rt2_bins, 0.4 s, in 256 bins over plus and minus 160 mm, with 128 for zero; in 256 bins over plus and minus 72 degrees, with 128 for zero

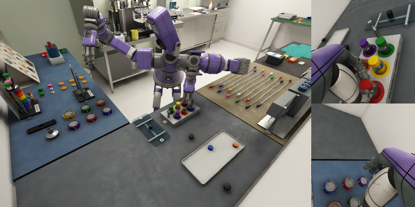R 402 -418 307, 0 0 -100, 100 0 0, 96, tips 15 -12 123, 21 106 124, 4 106 125, -13 107 122. L 425 96 73, -1 0 -100, -99 11 1, 18, tips 15 -31 124, 24 -64 125, 6 -64 125, -10 -43 55. Base. Camera 1198 -40 672, -77 -4 -64, -7 100 1

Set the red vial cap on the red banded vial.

0 128 128 128 128 128 128 0 128 128 128 128 128 128 128 128 128 128 128 128 128 128 128 128 128 129 200 128 137 130 129 123 129 128 123 130 128 128 128 128 128 128
